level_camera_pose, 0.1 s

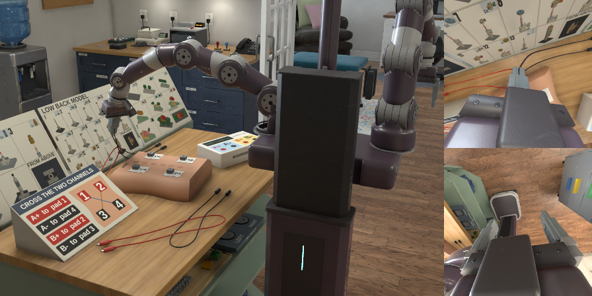R 666 476 1732, 0 100 0, 92 0 -40, 94. L -408 621 1864, -25 93 26, 80 5 60, 2. Base. Camera 1600, 0 35 94, 100 0 0
R667619683500600500592500460094 L398655716475593526580505560002 B500500500

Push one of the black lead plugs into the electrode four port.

L398640716470592527580508560000
